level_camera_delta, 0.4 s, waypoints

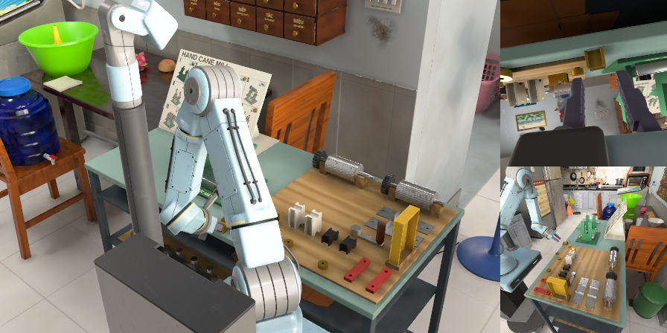R -114 904 1195, 39 68 62, -85 0 53, 34. Base. Camera 955, -1 52 86, 100 3 0

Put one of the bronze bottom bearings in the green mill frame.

R513527528500495500500 B500500500
